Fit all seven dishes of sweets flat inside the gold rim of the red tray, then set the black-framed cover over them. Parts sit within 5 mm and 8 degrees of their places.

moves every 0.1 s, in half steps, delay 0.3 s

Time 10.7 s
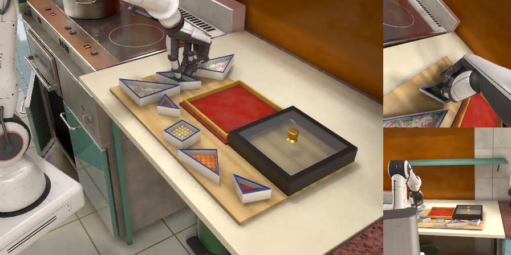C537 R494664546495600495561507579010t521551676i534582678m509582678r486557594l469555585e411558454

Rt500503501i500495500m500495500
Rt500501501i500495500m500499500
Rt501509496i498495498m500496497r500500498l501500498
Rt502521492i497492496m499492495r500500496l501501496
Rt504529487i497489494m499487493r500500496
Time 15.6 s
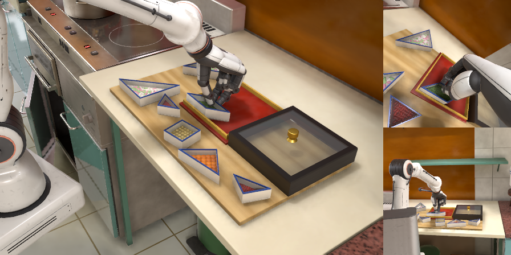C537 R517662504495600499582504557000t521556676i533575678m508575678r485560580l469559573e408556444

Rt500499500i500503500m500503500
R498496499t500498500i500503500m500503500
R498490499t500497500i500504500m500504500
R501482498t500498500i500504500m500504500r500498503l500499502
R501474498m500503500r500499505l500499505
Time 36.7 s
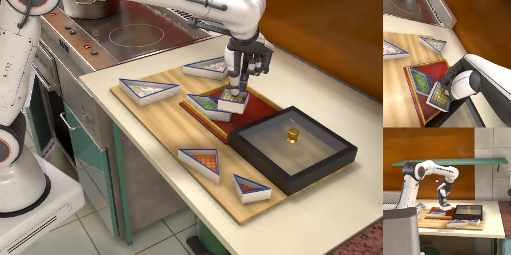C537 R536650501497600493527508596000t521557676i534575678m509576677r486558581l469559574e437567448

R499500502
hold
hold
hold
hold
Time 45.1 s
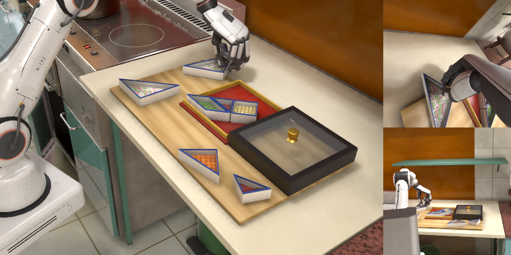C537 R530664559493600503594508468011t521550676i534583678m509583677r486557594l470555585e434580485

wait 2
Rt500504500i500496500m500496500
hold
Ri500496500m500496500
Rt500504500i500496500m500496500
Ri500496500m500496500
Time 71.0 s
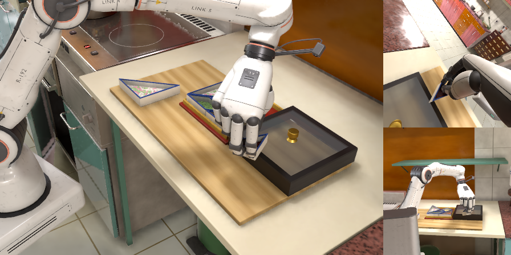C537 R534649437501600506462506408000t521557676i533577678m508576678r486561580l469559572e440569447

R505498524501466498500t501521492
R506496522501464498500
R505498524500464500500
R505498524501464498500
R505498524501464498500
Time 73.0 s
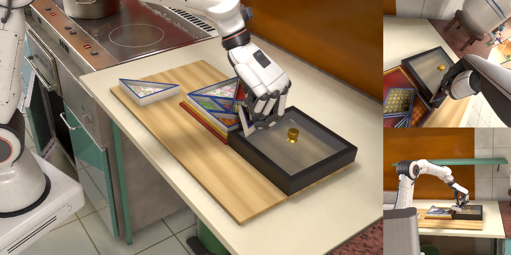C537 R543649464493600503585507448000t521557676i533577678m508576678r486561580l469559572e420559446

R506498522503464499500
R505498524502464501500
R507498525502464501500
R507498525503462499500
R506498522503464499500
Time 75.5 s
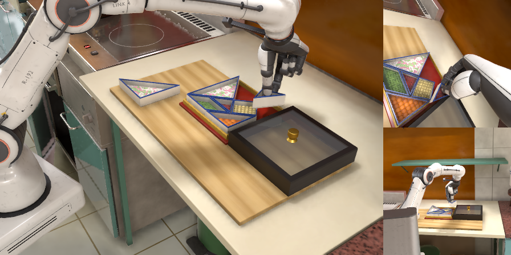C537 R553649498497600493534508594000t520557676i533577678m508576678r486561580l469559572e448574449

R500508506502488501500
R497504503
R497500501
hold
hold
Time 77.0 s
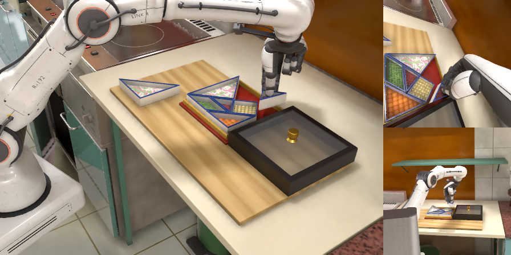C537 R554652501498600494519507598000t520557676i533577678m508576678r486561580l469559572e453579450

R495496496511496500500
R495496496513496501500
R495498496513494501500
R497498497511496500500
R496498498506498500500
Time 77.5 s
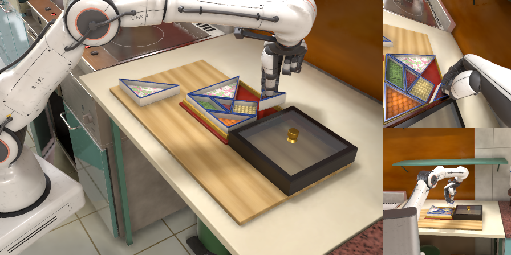C537 R554651501498600501516499599000t520557676i533577678m508576678r486561580l469559572e454579448

hold
R496498498502500501500
hold
hold
R497496501
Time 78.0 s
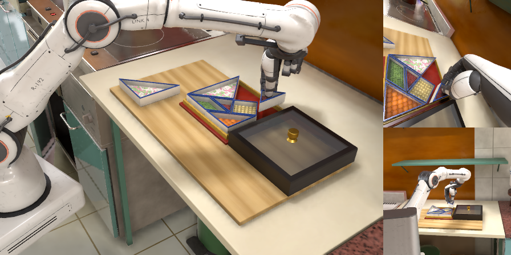C537 R554652500497600507514494599000t520557676i533577678m508576678r486561580l469559572e454579447

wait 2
R497502501497500501500
R498508504
R498512504
R496512498
R494516498
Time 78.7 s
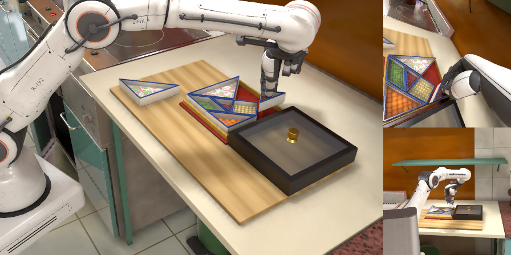C537 R554652501497600506514495599000t520557676i533577678m508576678r486561580l469559572e455580447

R496520500
R496520500i499489495
R496516500
R497514497
R497514497
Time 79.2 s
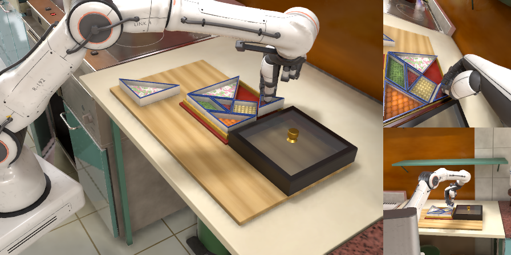C537 R553658501496600506514495599000t520557676i533576678m508576678r486561580l469559572e455580448

R497510497
R496504498
hold
hold
hold
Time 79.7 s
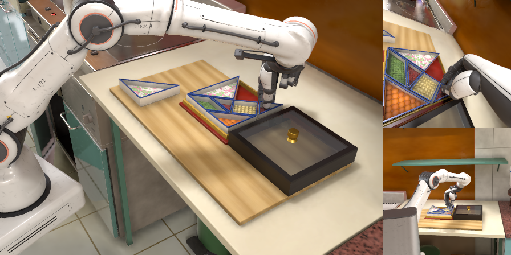C537 R553661501497600506514495599000t520557676i534576677m508576678r486561580l469559572e455581447

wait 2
Rt500510496i499495498m500494497
Rt500499500i500499500m500499500
Ri500501500m500501500
Rt500499500i500502500m500502500
R497496501t500499500i500503500m500503500
Rt500498500i500503500m500503500
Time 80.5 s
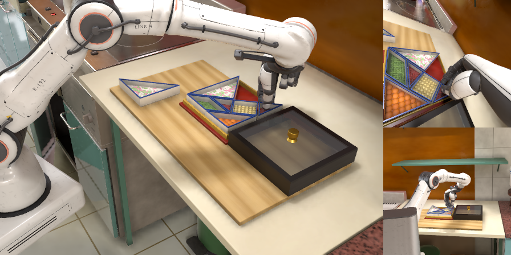C537 R553661501497600506514495599000t521555677i534576677m508576678r486561580l469559572e455581447

R497490501t500496500i500505500m500505500r500499502l500500503
R498482499i500503501r500497509l500498504
R496474498t501498500m501502500r500499507l501497508
R494470500t501499500i499500500m501501500r500499504l501498507
R482476506r500500503
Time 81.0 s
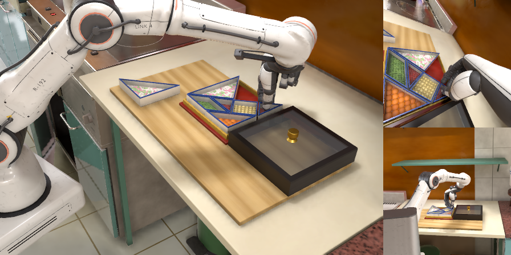C537 R553660501497600506514495599009t520551677i534582677m508582678r486560582l469559574e455580448

R469486513498500499500l500500503
R444494520496502500500r500500503l500500502
R423494529r500500503l501500502
R407496535496500498500
R400498536496500500500r500499502
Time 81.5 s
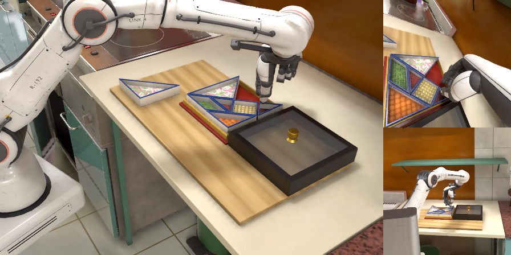C537 R549655503497600505515496599011t521550677i533582678m509583678r486558590l469556583e449575448

R401496539496500500500r500499502
R400496538496502500500
R402498537496502500500
R402498537496500500500
R402498537496500500500
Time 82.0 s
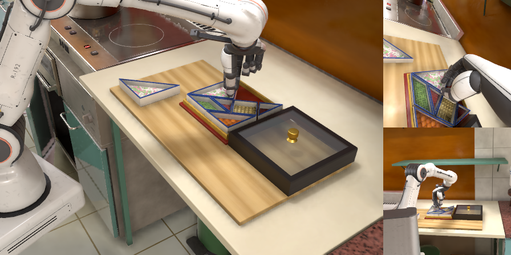C537 R521655514498600501516500599011t521550677i533583678m509583678r486557594l470556584e428562449

R402496537l500499500
R400498536497500501500
R402498537496500500500
R404500538496502500500
R407500535
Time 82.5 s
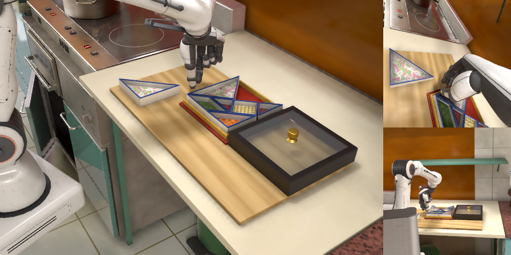C537 R497655523499600497517503598011t521550677i533583678m509583678r486557594l470555584e409557446

R420506530497500501500
R436510523497500501500
R460512514
R481508505
R495504502
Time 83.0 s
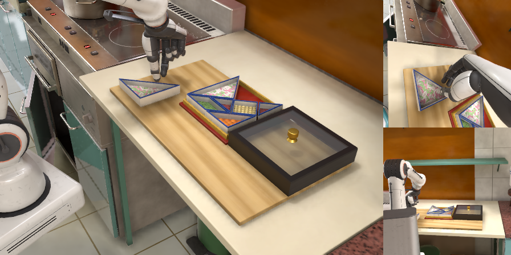C537 R473656532499600493518507598011t521550677i533583678m509583678r486557594l470555584e397555441

hold
hold
hold
hold
hold
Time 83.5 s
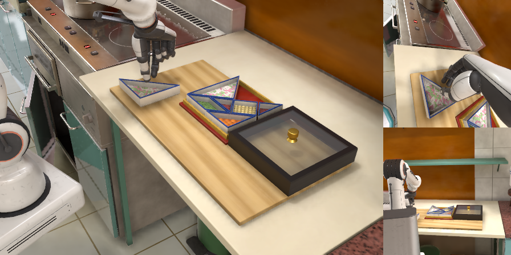C537 R469658534499600493518507598011t521550677i533583678m509583678r486557594l470555584e396555441

hold
R501500498
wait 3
R500504496
R500510494500502500500
R500516496
R499520497
R499520497
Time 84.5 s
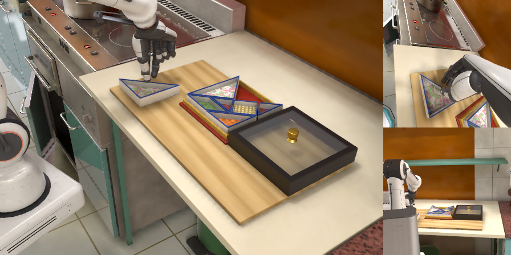C537 R469659533499600493518507598011t521550677i533583678m509583678r486557594l470555584e397555441

R501516498
R501508498
R498506499
hold
hold
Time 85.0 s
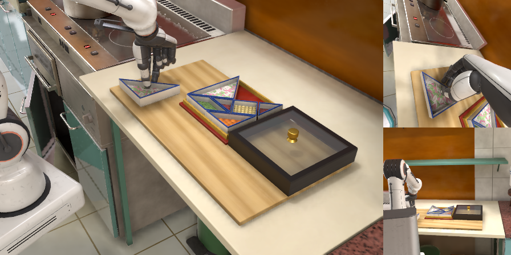C537 R469664533498600493519507598011t521550677i533583678m509583678r486557594l470555584e398555442

R501498498
hold
Rt500503500i500498500m500497500
Rt500505500i500496500m500494500
Rt500505500
Rt500505500i500496500m500494499
Rt500504500i500496500m500495499
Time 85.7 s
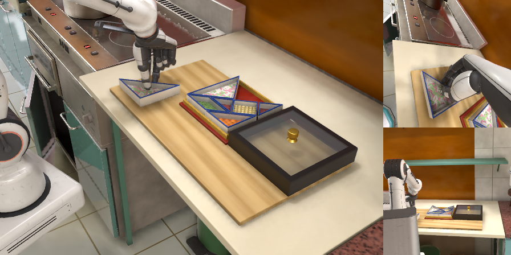C537 R469664533499600493519507598009t521552677i533581678m509582678r486557594l470555584e398555442

Rt500499500i500496501m500499500
Rt500507497i500498499m499497498
Rt502521492i498492496m499491495r500501496l500501497
Rt504534486i497487493m499485492r500500496l501501496
Rt504536485i496484493m499484492r500500496
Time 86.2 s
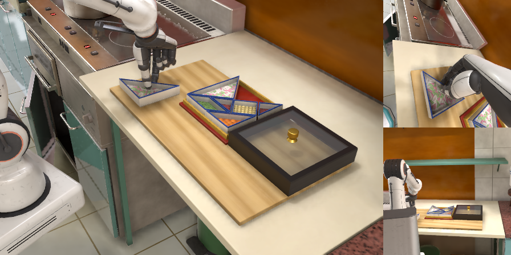C537 R469664533498600493519507598001t521554677i534576679m509576678r486557594l470555584e398555442

Rt504534485m498483491r500500496l501501496
R500490500r500500496
R501482498r500501496l501501497
R508470497500502500500r500501496l500501497
R519462495500504500500
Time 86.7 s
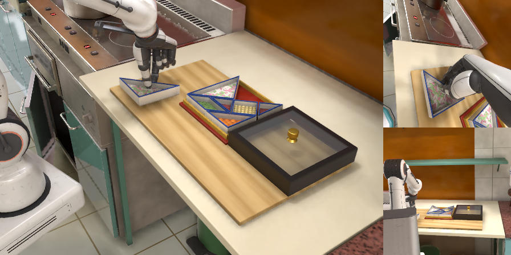C537 R469664533498600493519507598000t521558676i533577678m509576678r486557588l470557579e398555442

R542454494500512500500r499501496l500501497
R564456488500518500500
R582462484500522500500r499501497l500501498
R596468484500526500500
R598480482498528499500r500502498l500501499
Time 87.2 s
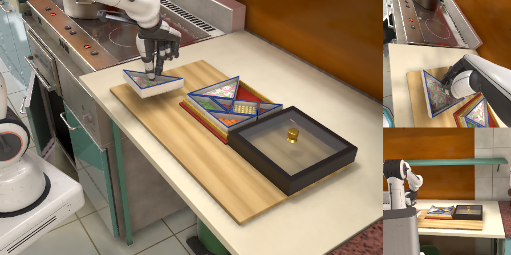C537 R476655532498600493525507597000t521558676i533577678m509576678r486559582l470558574e398555442

R598492482498528499500
R598498482499526497500
R602500484499528497500
R598500482499528497500
R598498482499528497500
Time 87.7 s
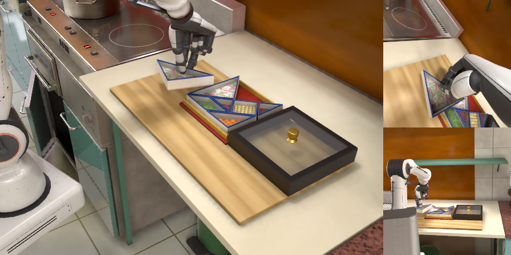C537 R502649528495600494548508587000t521558676i533577678m509576678r486560579l469560572e410557448

R598498482500528496500
R598500484500528496500
R598500482500526496500
R596500484501526498500
R580504486501524498500
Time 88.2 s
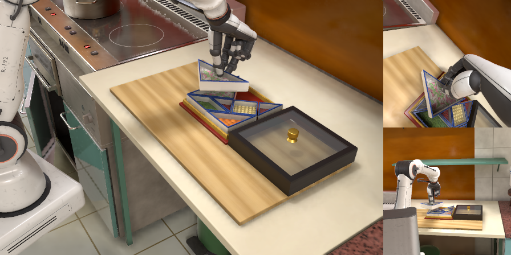C537 R531650523493600495571508570000t521558676i533577678m509576678r486560579l469560572e425562454

R561508489500518496500
R537508494500510496500
R517508496499506497500
R504504500499502497500
hold
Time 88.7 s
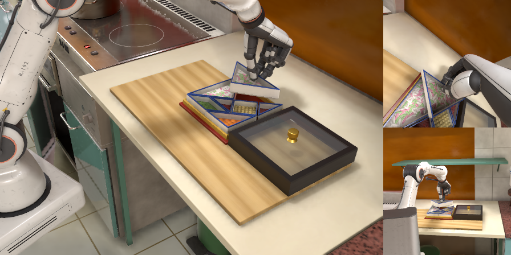C537 R551651520493600496582508556000t521558676i533577678m509576678r486560579l469560572e438569457

hold
hold
hold
hold
Rt503533485i496483492
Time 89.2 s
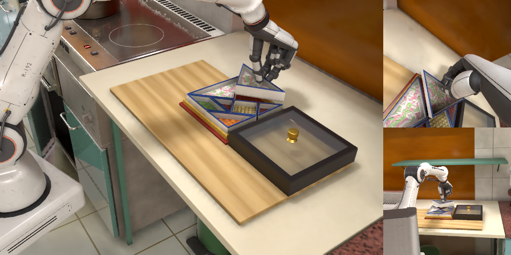C537 R552652520494600496583508555000t521558676i533577678m509576678r486560579l469560572e438569458

R496496498
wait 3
R496502500502496496500
R496504500502492494500
R496504500503492497500
R496506498
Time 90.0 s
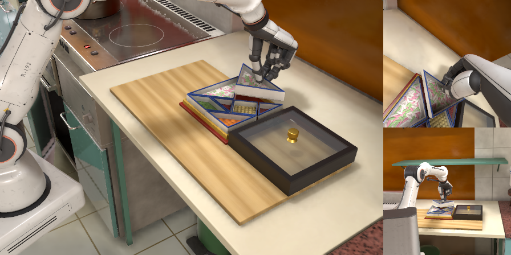C537 R552652520494600496583507555000t521558676i532577677m509576678r486560579l469560572e437569457

R498510499
R498510499
R497516497
R494520493
R495520496
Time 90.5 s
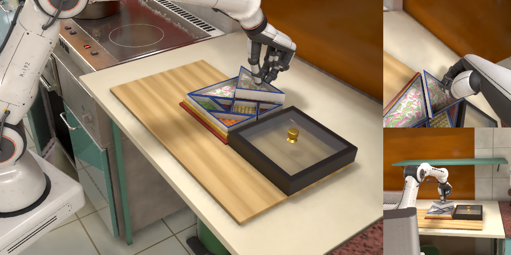C537 R552655520496600497581505559000t521558676i532577677m509576678r486560579l469560572e437569457

R496516498
R497516501
R497516501
R497510501
R498504499
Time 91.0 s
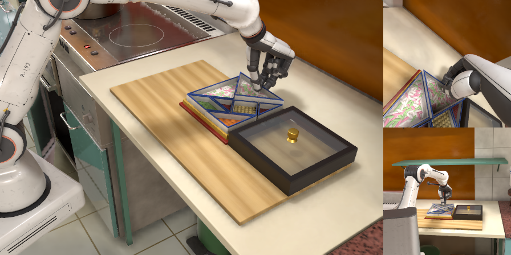C537 R551660519496600497581505559000t521558676i532577677m509576678r486560579l469560572e438569457

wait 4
Rt503532486
hold
hold
Rt501517494i499491497m499491496
R498496499t500501500i500500501m500499500
Rt500499500i500501500m500501500
Rt500499499i499502499m500502499
Rt500499499i500502499m500502499
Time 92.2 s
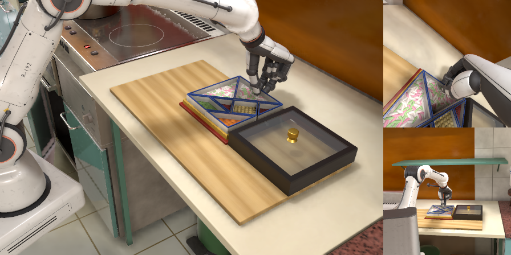C537 R551662520496600497581505559000t521557676i532577678m508576678r486560579l469560572e438569457

Rt500498500i500503500m500503500
R498490499t500496500i500503500m500503500
R498482499i500502500m500503500r500499502l500499502
R498472499i501501500m500503500r500496505l501497507
R497464497t501498501r500498508l500498505
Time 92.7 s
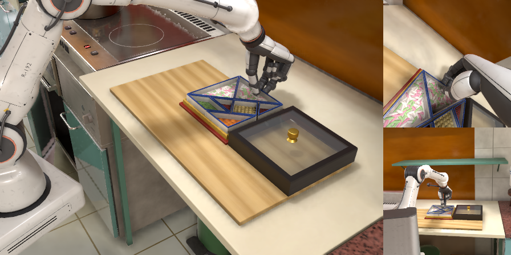C537 R551662520496600497581505559005t521554676i532581677m508580677r486560579l469560572e438569457

R501456487i501501501r500499505l501498507
R504454474r500500503l501499506
R507458453500502500500r500500503l501498504
R509464432r500500503l500500502
R513476412501502498500r500500503l501500502
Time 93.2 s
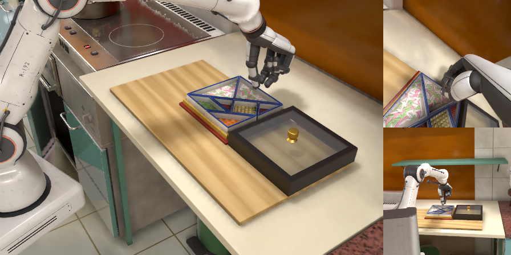C537 R552653518496600497581504559012t521550677i533583678m508583677r486558587l469556580e436568456

R515488407503502499500r500500503
R517496403r500500503
R517498401501502498500
R516498405
R515498402501502498500
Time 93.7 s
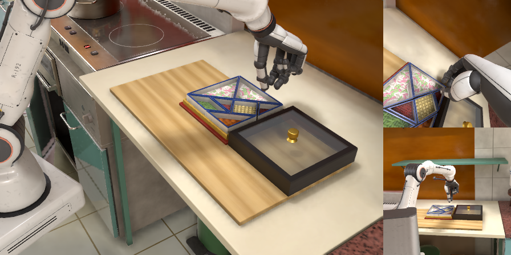C537 R556647497498600499582503558012t521550677i533583678m508583677r486557592l470556585e434565448

R515498407
R514500408500502500500
R513504423
R508510440500502500500
R504510465
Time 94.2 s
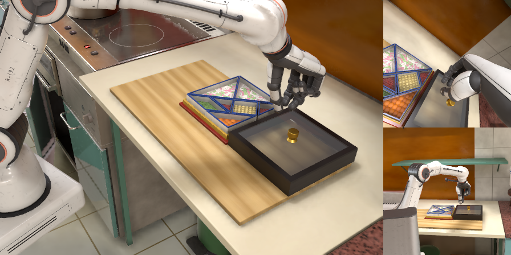C537 R561647468499600500583501556012t521550677i533583678m508583677r486557593l470556585e435565440

R501508483
R498504495
hold
hold
hold
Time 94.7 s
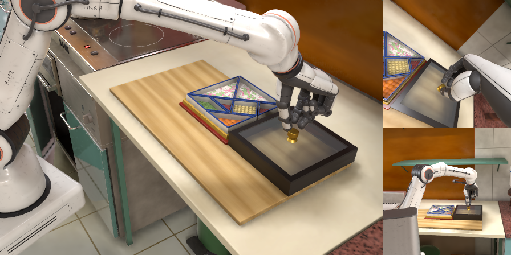C537 R563649459499600501583500556012t521550677i533583678m508583677r486557593l470556585e437566437

hold
R500500500499500497500t500495500i500505500m500505501
R502502501t500489500i500511500m500511501
R502504501t500489500i500511500m500511500
R500504500501502498500
R497506501
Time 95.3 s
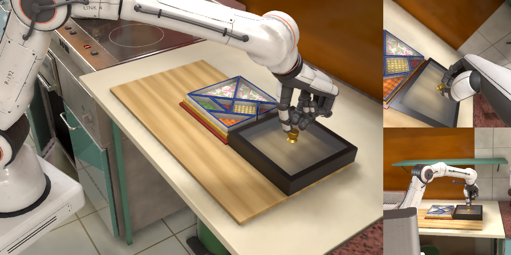C537 R563650459500600500583500556023t521545677i533588678m508589678r486557593l470556585e437566437

R497508501
R497512501
R498516499
R498516499
R498512499
